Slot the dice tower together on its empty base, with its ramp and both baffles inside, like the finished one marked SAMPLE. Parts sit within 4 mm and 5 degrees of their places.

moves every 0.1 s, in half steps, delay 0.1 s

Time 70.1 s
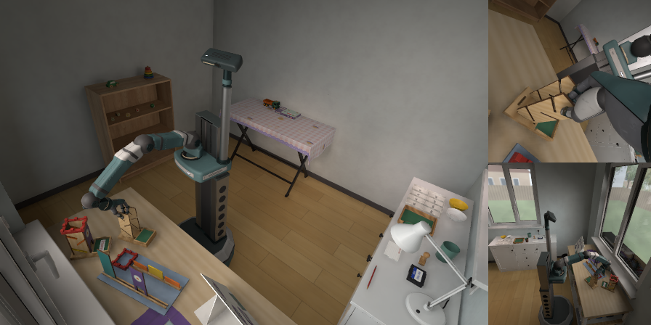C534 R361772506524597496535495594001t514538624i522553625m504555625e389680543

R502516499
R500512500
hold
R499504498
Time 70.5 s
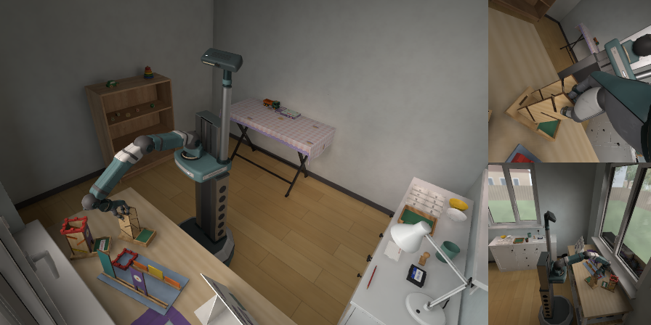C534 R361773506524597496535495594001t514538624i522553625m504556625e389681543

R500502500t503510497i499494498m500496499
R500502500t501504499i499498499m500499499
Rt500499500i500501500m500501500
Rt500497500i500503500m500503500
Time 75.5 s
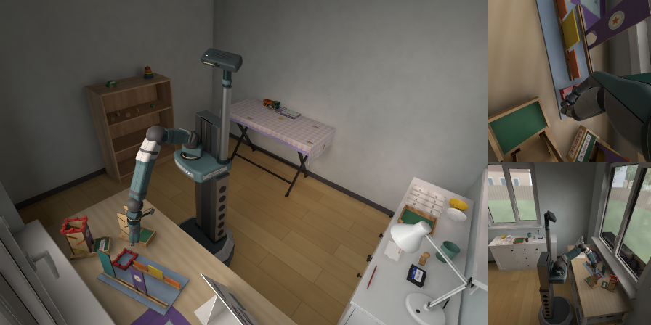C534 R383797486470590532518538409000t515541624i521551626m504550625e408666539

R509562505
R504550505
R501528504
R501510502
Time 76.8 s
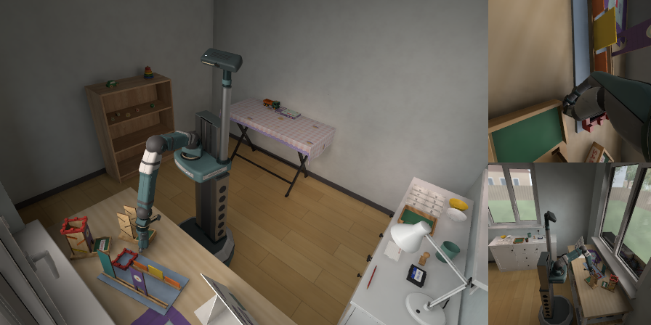C534 R388813492465590527526537411000t514541624i521551626m504550625e409673535

R535500555500498500500
R531500556500498500500t502508498i499493497m500497499
R528500558t501502500i500497499m500499500
R522500560i500497499
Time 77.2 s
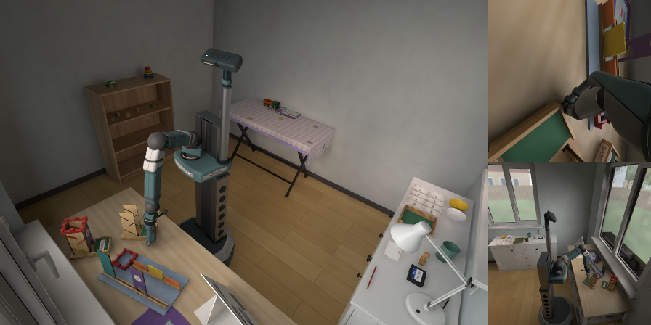C534 R394813502465590527527537411000t514542624i521550626m504550625e410670536

R517500562500502500500
R512500562500504500500t501501499
R508500562500504500500i499497498
R502500564502506499500t501502499i499496498m500499499
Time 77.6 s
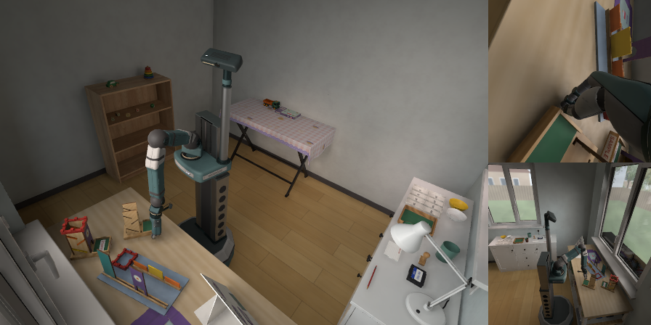C534 R397813516465590527525537411000t514542624i521551626m504550626e410667538

R498500564502508499500t501502499i500497499
R492500561500510500500i500497499
R489500563500512500500i500497499
R482500563500514500500
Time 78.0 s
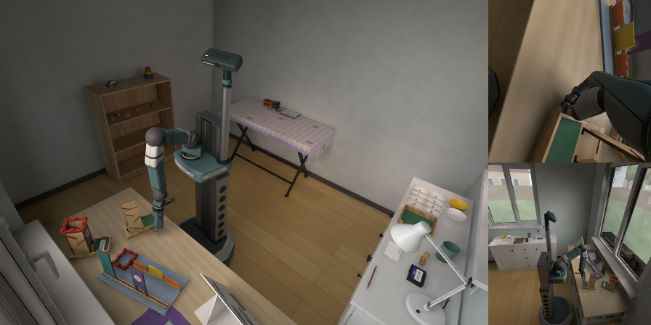C534 R397813527467590529520537409000t514542623i522551626m504550625e407666540

R477500561500514500500
R474500558500516500500
R472500559502518499500
R466502555506520498500t501504499i499492498m500496499
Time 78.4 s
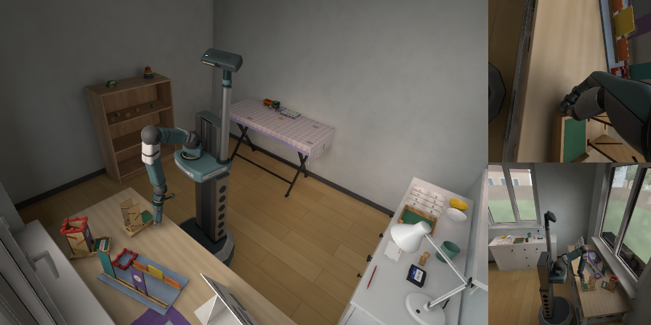C534 R392812541471590533509537408000t514542623i522551626m504551625e398666545

R461502552509520494500
R460500544510518494500t501505499i499494498m500498499
R463500536510516494500t502507498
R477500522505510496500t502508498i499495498m501499499
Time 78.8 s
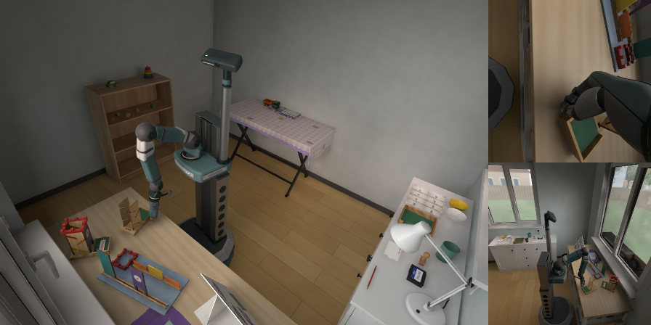C534 R385813550480588542498543410000t514542624i521549625m504549625e390665551

R489500509t502509497i499494497m501498498
Rt502506498i499495498m500498499
Rt501501499i500498499m500499500
R500496500i500498499
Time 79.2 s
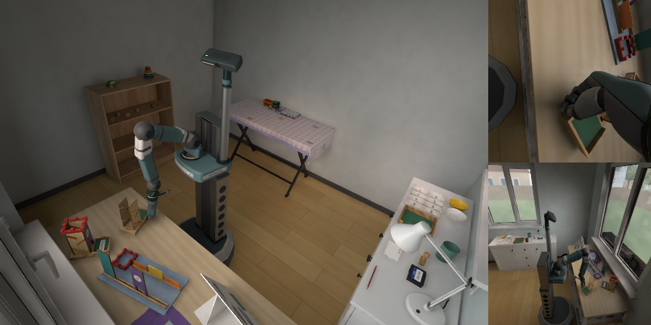C534 R384813551481588543497543410000t514542624i521551626m504550625e389665552

R510484498500496500500i500498499
R518466491500494500500m500500499
R513446469496498500500t501498500i500503500m500504500
R505434444493506499500t500490501i501511501m500510501
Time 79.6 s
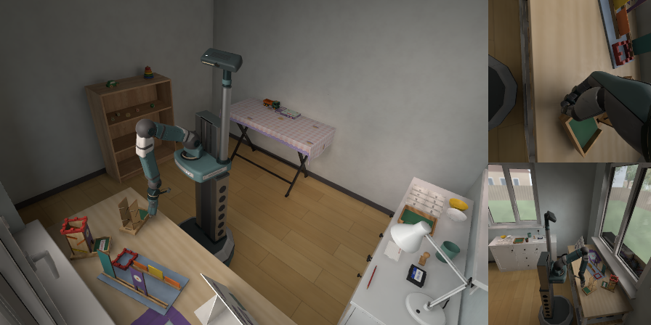C534 R386806548480589542499542409000t514541623i522551625m504550625e394659553

R495446412487514499500t500486501i501513501m500516502
R489464386482520499500i500513500m500513500
R492476374481522497500
R500480373481520495500
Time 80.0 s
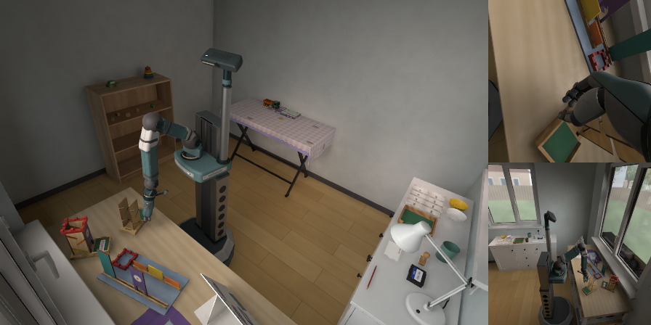C534 R385798527486593534488533406022t514528624i522565625m504565625e402653553

R511480373479520496500t501499500i499501500
R518480374478518494500
R525480376480518493500
R532482377479516491500
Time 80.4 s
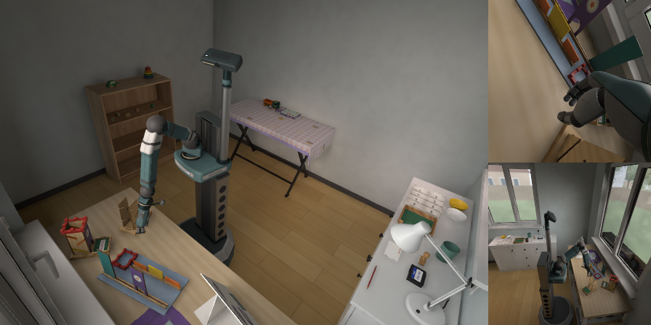C534 R388794500494597522477520405024t515527624i521566625m504566625e409655547

R540482380479516491500
R547482382480514489500
R552482384480514489500
R558484388480512487500
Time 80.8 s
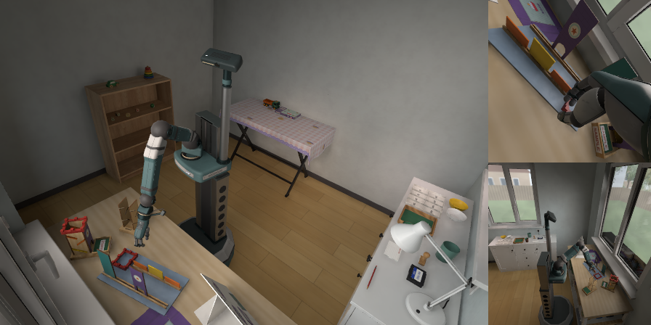C534 R397790475504600509468510406024t515527624i521566625m504566625e415659541

R564484392481512486500
R568484395483510485500
R567490404483510485500
R562502419486508486500
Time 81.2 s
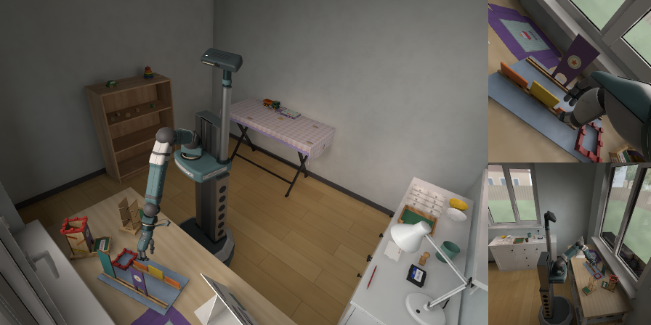C534 R411787453514599497461502408024t515527624i521566625m504566625e422665536

R541520451490506491500
R518532480
R504526499
hold
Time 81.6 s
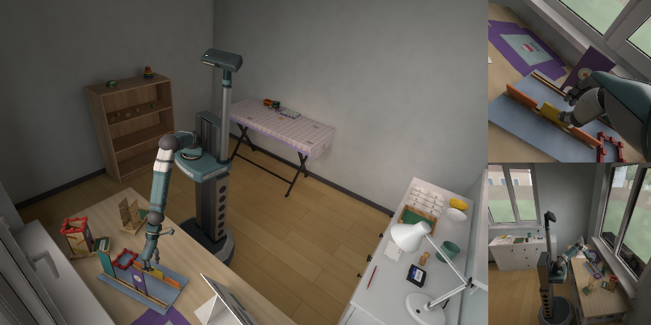C534 R417792447518598492459500409024t515527624i521566625m504566625e425671532

hold
hold
R500516500
R500532500
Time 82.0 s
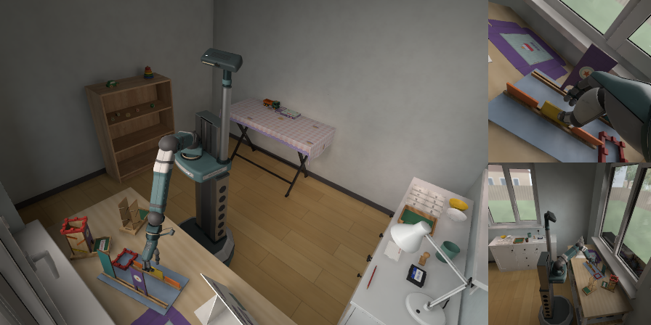C534 R417793447518598492459500409024t515527624i521566625m504566625e425672531

R500540500
R500534500
R500520500
hold
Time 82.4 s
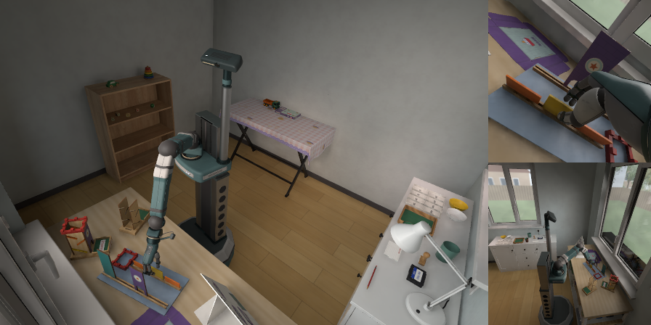C534 R417800447518598492459500409024t515527624i521566625m504566625e424677529

hold
Rt500505500i500495500m500495500
hold
Ri500494500m500495500
Rt500504500i500494500m500495500
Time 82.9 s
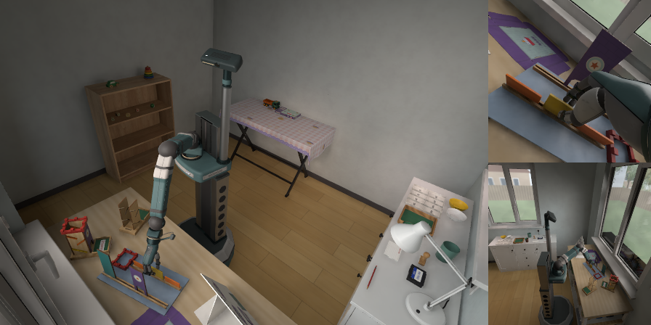C534 R417800447518598492459500409016t515531624i521562626m504562625e424677529

Rt500504500i500494500m500495500
Rt500504500i500494500m500495500
Rt500504500i500494500m500495500
Rt500504500i500494500m500495500
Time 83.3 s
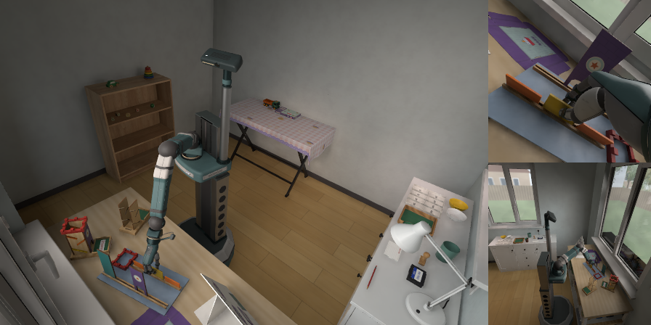C534 R417800447518598492459500409005t515535624i521555626m504556625e424677529

Rt500504500m500495500
Rt500504499i500496498m500500499
Rt501510496i499493496m500499498
Rt501516493i499490495m500497497
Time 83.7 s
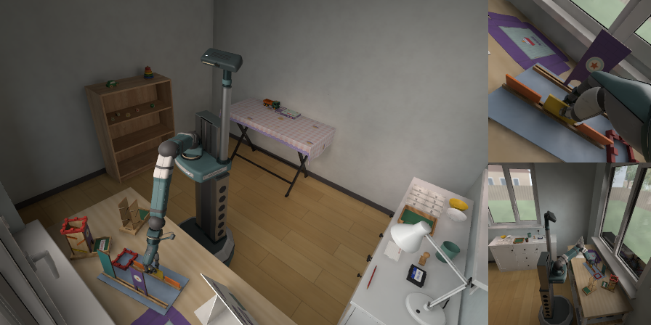C534 R417800447518598492459500409002t515536625i521553626m504554625e424677529

hold
Rt501514495i499489496m500496498
R501498502
R501486502
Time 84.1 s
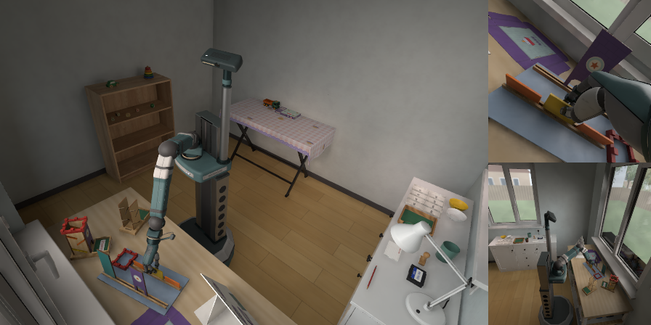C534 R417800447518598492459500409000t515538624i521553626m504554624e424677529

R500472500
R500462500
R500462500
R500474500
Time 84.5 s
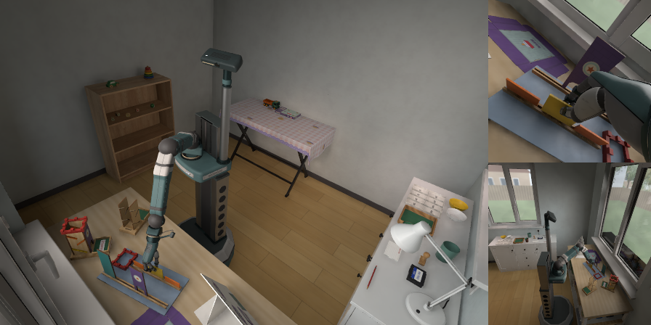C534 R417794447518598492459500409000t515538624i521552626m504554624e425672531

hold
R500498500
hold
hold
hold
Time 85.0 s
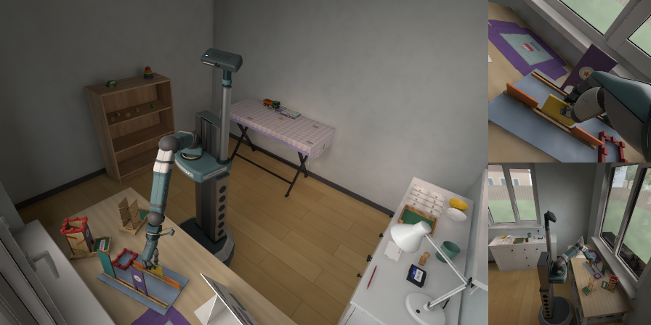C534 R417792447518598492459500409000t515538624i521552626m504554624e425671532

R489498520506502500500
R474496543516504498500
R452492569529508497500
R431488586537508496500
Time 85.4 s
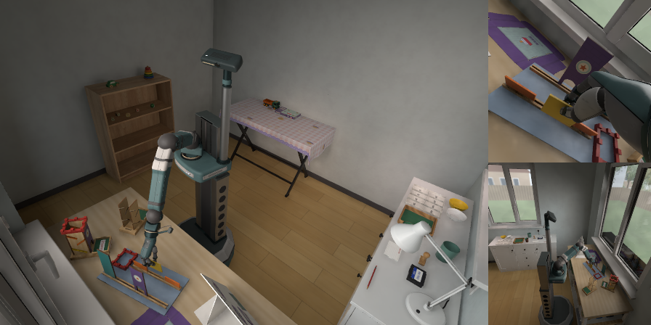C534 R412791455519598502456510411000t515538624i521552626m504554624e422667534

R413488593543508495500
R398488591547504494500
R386490581546500492500
R378490573546494490500
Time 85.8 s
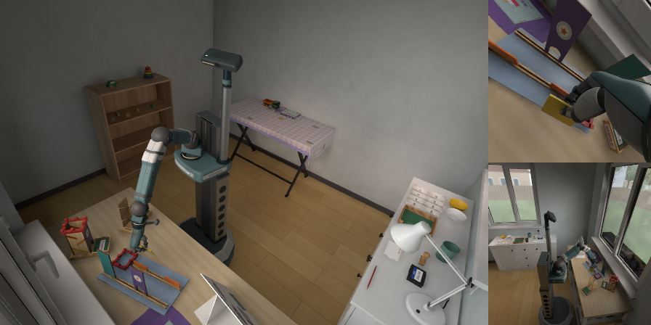C534 R395789472523593527454535419000t515538624i521552626m504554624e415664538

R371492565542490487500
R370492563541488484500
R372494567539488478500
R381496569535488475500
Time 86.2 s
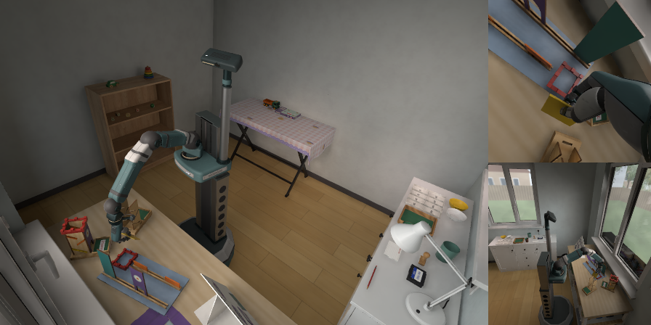C534 R366786488530576558466565432000t515538624i521552626m504554624e395676541

R409500569527490476500
R442506564520492479500
R477512550512496487500
R500518537
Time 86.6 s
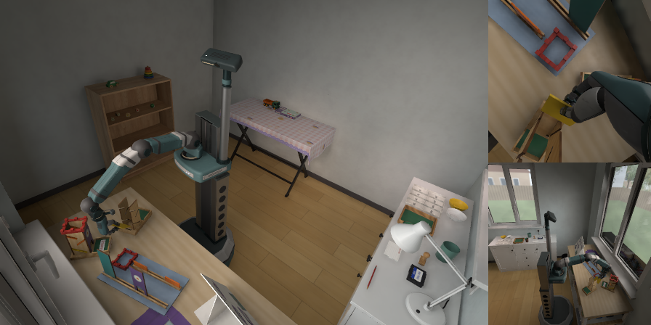C534 R352787502536562570480578441000t515538624i521552626m504554624e385688544

R507514519
hold
Rt503515495i499489495m500497499
hold
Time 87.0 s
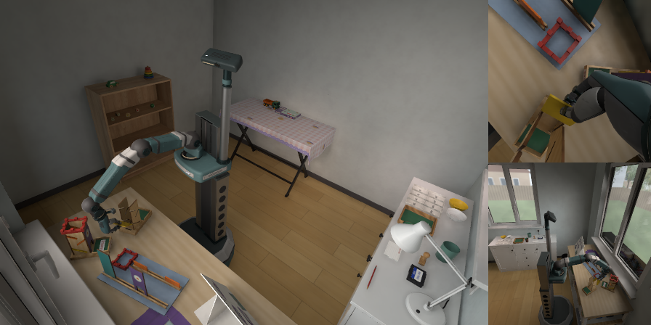C534 R353789504537561570480579442000t515538624i521552626m504554625e385687544

hold
hold
hold
R498500501502504499500
R498502501506506498500
